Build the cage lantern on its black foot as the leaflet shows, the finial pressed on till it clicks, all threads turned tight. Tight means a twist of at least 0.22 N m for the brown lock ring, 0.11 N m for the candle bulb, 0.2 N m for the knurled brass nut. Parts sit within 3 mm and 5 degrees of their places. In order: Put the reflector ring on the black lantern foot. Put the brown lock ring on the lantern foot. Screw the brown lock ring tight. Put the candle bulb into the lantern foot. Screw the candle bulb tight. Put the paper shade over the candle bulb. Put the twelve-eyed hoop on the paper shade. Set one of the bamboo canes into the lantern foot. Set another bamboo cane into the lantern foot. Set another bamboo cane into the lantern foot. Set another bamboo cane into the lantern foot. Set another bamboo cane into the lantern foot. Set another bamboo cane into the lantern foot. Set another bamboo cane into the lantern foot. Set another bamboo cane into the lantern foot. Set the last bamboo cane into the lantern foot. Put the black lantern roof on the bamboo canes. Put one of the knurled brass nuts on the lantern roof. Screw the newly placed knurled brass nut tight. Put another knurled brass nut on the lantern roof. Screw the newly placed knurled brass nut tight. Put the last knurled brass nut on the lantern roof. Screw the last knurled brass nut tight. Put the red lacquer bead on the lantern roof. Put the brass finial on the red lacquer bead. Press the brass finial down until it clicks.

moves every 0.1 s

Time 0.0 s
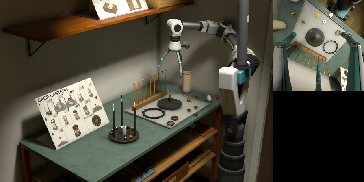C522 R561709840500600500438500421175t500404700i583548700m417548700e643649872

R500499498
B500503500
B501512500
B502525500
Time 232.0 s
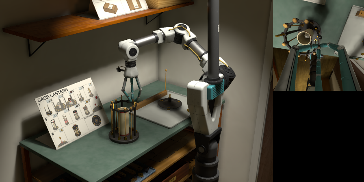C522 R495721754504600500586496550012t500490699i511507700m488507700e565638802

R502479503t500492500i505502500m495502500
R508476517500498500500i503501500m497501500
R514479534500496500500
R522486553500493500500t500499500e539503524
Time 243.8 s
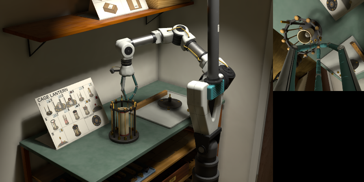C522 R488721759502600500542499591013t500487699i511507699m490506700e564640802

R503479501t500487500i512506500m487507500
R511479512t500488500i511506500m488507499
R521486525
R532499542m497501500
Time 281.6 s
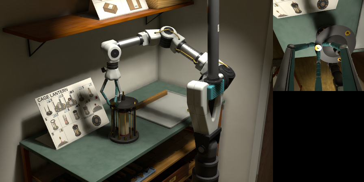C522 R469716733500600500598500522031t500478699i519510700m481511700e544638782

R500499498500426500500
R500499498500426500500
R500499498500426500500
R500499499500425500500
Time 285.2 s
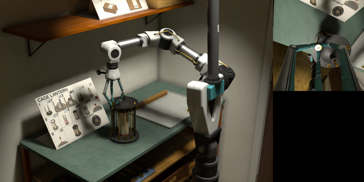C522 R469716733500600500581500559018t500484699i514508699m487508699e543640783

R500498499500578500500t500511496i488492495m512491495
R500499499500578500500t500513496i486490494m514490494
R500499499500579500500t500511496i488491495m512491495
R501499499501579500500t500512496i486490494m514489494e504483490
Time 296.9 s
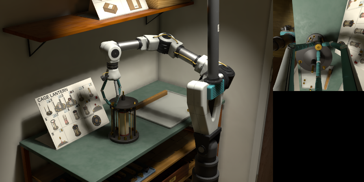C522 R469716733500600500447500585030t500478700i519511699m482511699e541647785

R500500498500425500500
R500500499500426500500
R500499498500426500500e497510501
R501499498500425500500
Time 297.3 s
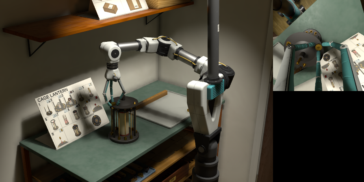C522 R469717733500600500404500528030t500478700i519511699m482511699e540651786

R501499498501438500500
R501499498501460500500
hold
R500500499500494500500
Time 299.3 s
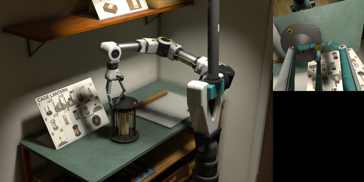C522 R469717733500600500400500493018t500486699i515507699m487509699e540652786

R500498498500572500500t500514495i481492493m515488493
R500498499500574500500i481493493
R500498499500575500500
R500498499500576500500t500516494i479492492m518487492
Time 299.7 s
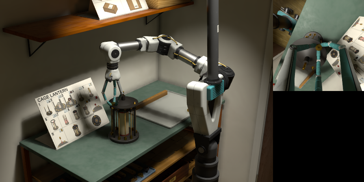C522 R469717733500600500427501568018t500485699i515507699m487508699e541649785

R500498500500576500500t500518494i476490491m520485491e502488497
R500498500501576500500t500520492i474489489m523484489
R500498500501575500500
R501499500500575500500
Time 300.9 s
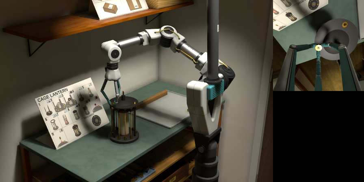C522 R469717733499600500599501483017t500485699i514507699m486507699e545636781

R501498499500572500500i475491490m523484489e503483489
R502498499500552500500
Ri473493490m522481489
Ri472494490m521479489
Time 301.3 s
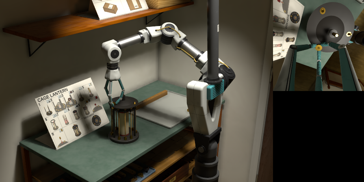C522 R469717733499600500570500429017t500486698i515505699m488510699e546631778

hold
R501498499500501500500i472496490m520478488
hold
hold
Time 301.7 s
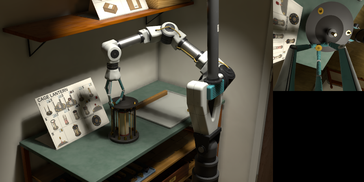C522 R469717733500600500567500425017t500486698i514505699m487509699e546631778

R501498498500520500500
R501498498500536500500i472497490m521477488
R501498498500535500500
R501498498500522500500
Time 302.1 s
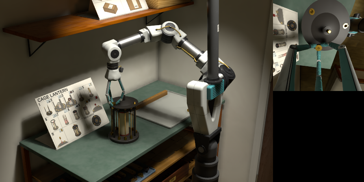C522 R469717733499600500544500410017t500486698i514506699m487509699e546629777

Ri472498490m520476488
hold
Ri472499490m520475487
hold
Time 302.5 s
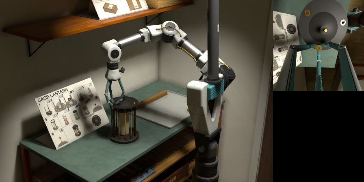C522 R469717733499600500537500407017t500486698i514506699m486509699e546629777

Rt500518493i472500490m520474487
hold
R501498497
Rt500518494i472501491
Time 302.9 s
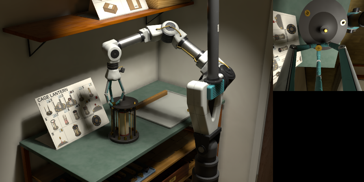C522 R469717733499600500537500407017t500486698i514506699m486509699e546629777

hold
hold
R501498497500511500500
R500498497500519500500
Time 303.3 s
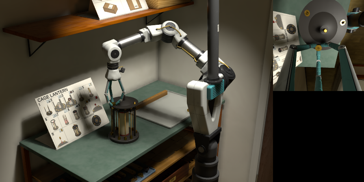C522 R469717733499600500535500406017t500486699i513507699m486508699e546628777

R500498498500519500500
Ri478495492m521473486
R502498500i500488499m519473487
R504498498500502499500t500521492i500482497m524499492
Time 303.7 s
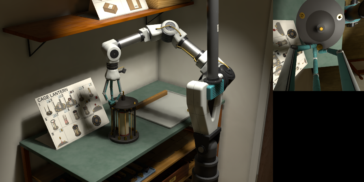C522 R468717733499600500520500402016t500487698i488513692m493488692e546627776

Rt500521493i500480497m519506497
Ri499480497m519505496
hold
Rt500521492i499480496
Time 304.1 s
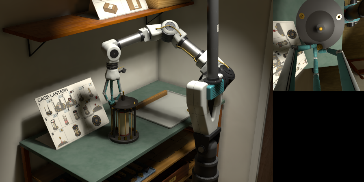C522 R468717733500600500519500402015t500488699i488513693m493489694e546627776

hold
Ri498484496m517500495
Rt500518493i502487498m514502496
Rt500506497i514494503m503509501
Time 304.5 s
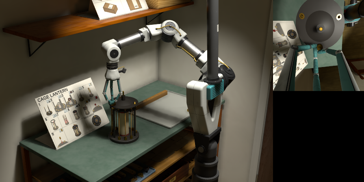C522 R468717733500600500519500402016t500488699i486511691m493489694e546627776

Rt500493500i527501507m490516505
Rt500490501i531504509m486518506
Rt500489501i535505509m487519505
Rt500495501i535504509m495510502
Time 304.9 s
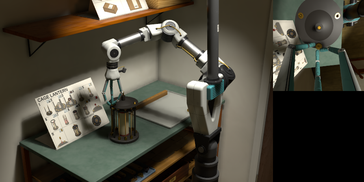C522 R469716732499600500519500402026t500478699i502515695m480508700e546627775

Rt500499500i531502506m500504500
Rt500501500i505496500
Ri495495499
Ri491495499m501499500
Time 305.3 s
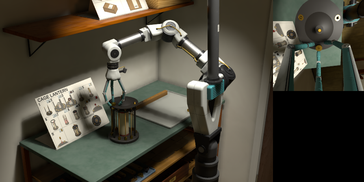C522 R469716733500600500519500402037t500477700i526513700m480512700e546627776

Ri494498499
Ri496500499
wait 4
R500500499
hold
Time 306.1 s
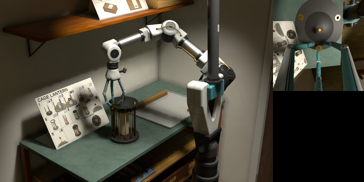C522 R469717733500600500519500402032t500477700i519512699m481511700e546627776

hold
hold
R500499499500499500500
R500499498500493500500
R500499498500484500500
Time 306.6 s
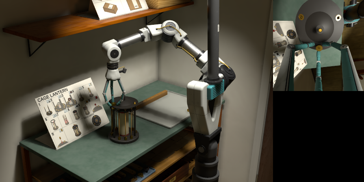C522 R469717733500600500521500402032t500477700i519512699m481511700e546628776

R500499498500467500500
R501499498501452500500
R501499498501441500500
R500499498500440501500e496514508
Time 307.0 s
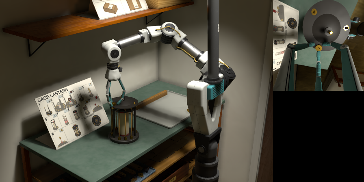C522 R469717733500600500555500416032t500477700i519512699m481511700e545631778

R500499498500455500500
hold
Ri501499501
hold
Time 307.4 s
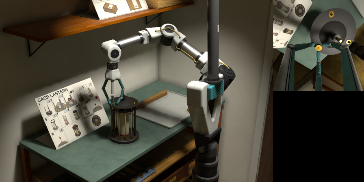C522 R469717733500600500587500451031t500477700i519511699m481511700e545633779

hold
Ri502500501
Ri502500500
Rt500505500i496497500m505497500
hold
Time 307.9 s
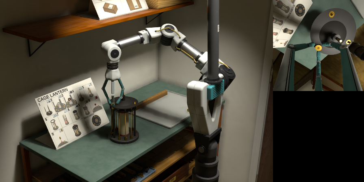C522 R469717732500600500587500451029t500479700i518510699m482510700e545633779

Rt500505500i496498500m505497500
Rt500505500i495498500m500500499
Rt500505500i495498500m500500499
Rt500503499i496498499m506496498
Rt500509496i489493495m516491495
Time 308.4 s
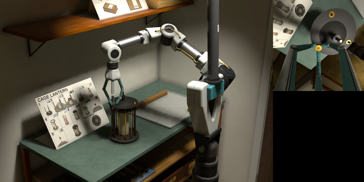C522 R469717733500600500587500451020t500484700i514508700m484510700e545633779

Rt500514494i482489492m522487492
Ri482489492
Rm519488492
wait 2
R500499499500513500500
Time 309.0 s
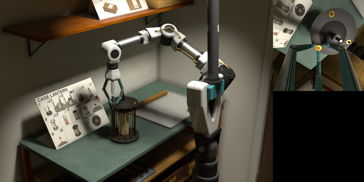C522 R469717732500600500587500451018t500485699i513508699m486509699e545633779

R500499499500524500500
R500499499500524500500
Rt500514495i480490492m518484492
R501499499t500517494i476490490m519481491
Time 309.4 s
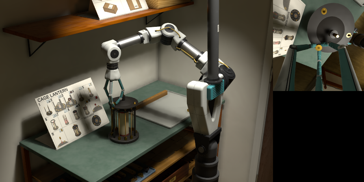C522 R469717732500600500574500433018t500485699i515506699m487511699e545632779

Rt500519493i473489488m521480489
Ri471489488m523479489
Rt500519493m524482489
R501499499501507500500i471490488
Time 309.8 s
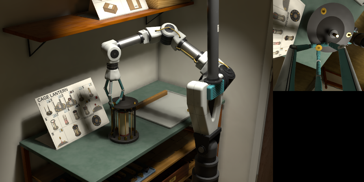C522 R469717732500600500573500432017t500486698i514506699m486508699e545632779

R501499499501518500500
R501499499501522500500
R502499499500517500500
Ri470492487m522481489
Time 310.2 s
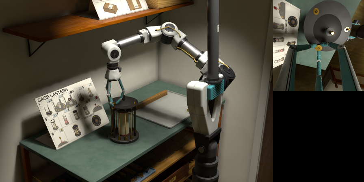C522 R469717733500600500558500419017t500486698i514504699m486510699e545631778

Rt500515495i475495490m519482491
Rt500517494i473495489m522480489
Rt500518493i472495488m524479488
R500499498500502500500
R500499498500510500500i471496489m523478489
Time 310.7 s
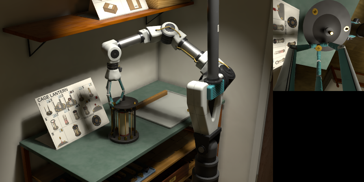C522 R469717733500600500557500418017t500486698i513504698m486510699e546631778

R500498498500517500500
R500498498501517500500
Rt500517494i470498489m522477488
hold
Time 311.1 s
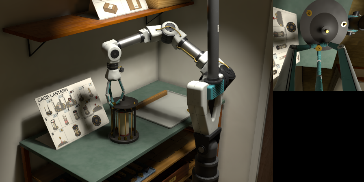C522 R469717733500600500543500410016t500487698i513503698m486511700e546630777

Ri469500488m521474488
hold
Ri469501489
R500499498500497500500t500509497i486498495m512487495
R500499498500490500500t500501500i500499500m501500500
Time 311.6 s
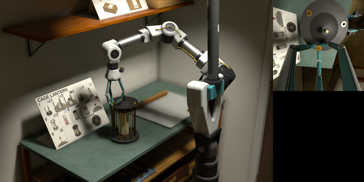C522 R469717733500600500544500410017t500486698i514503698m486511700e546629777

R500499498500484500500t500499500i501501500m499501500
R500499498500480500500t500499500m498501500
R500499498500483500500t500499500i500502500
R499499497500489500500t500498500i501502500m498501500
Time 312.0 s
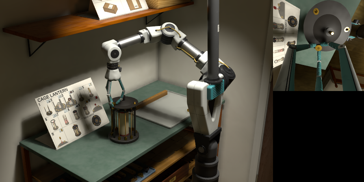C522 R469717732500600500561500421022t500484698i516505699m484512700e545631778

R499499496t500494500i505505500m497501500
R499499495t500493501i505506500m497500500
Rt500496501i503504501m498499500
hold
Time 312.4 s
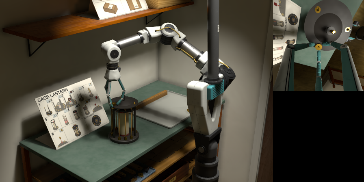C522 R469717732500600500563500422033t500477699i520511700m481512700e545632777

Ri499501500
hold
Rm499499500
hold
Rt500503500i498499500m503498499
Rt500505500i496498500m505497499
Rt500505500i496498500m505497500
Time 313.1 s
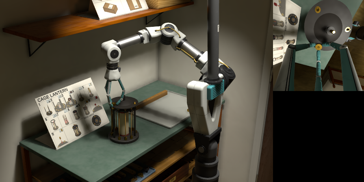C522 R469717732500600500563500422025t500481699i517510699m484509699e545632777

Rt500505500i496498500m504498500
Rt500501500i500499500m504498500
Rt500499500m504498500
Rm504498500
Rt500509498i490495497m508496497
Rt500515495i482490493m515491493
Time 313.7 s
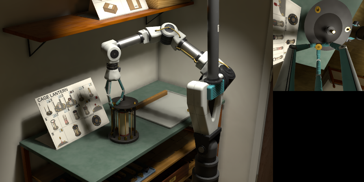C522 R469717732500600500563500422019t500484699i516509699m488507699e545631778

Ri483491494
Rt500514495i481489493m517490492
Rt500515495i480488492m518489492
Rt500517494i477487490m521488490
Rt500519493i474486489m523487489
Rt500520493i473486489m524486489
hold
Rt500519493i473486488
R501499498500506500500
R501499499500517500500
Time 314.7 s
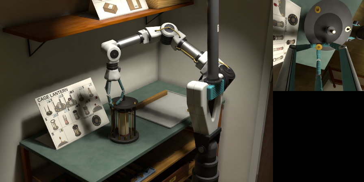C522 R469717732500600500561500420017t500485699i516508699m489507699e545631778

R500499499500528500500e501492494
R501499499501534500500
R501498499501531500500i471489489
hold
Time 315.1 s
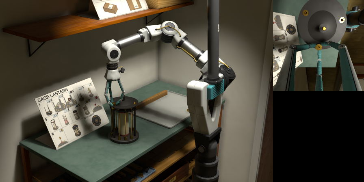C522 R469717732500600500531500405018t500485698i517505699m491510699e545628775

R500499499500510500500t500517494i472494490m518482490
Rt500518493i469495488m520479488
Ri468495488m520478488
Rt500518494i468496489m519477489
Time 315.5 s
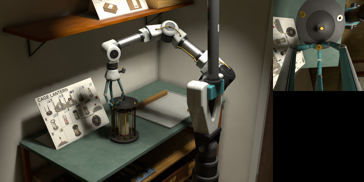C522 R469717732500600500526500403018t500485698i517506699m491511699e545628775

R500499498500502500500m518477489
R500499499500511500500i474487489m519477488
R500499499500521500500
R500499499500520500500t500519493i476486489m519476488
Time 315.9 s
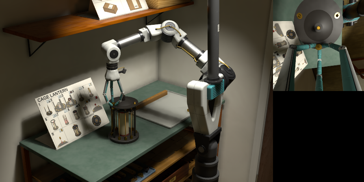C522 R469717732500600500513500401017t500484699i513510699m492510698e546627775

hold
Rt500520493i474489489m516476489
Rm515475490
hold
Rm514474489
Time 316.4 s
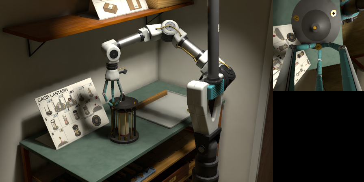C522 R468717732500600500506500400017t500484699i513509699m492510698e546627774

hold
R501499500501507500500
R501499500501516500500m513473489
R501499500501519500500
R501499500500515500500m513471489
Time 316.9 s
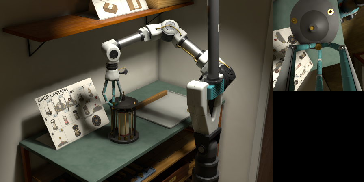C522 R468717732500600500495500400017t500483699i514508699m493510698e546626773

hold
Ri474492490
hold
hold
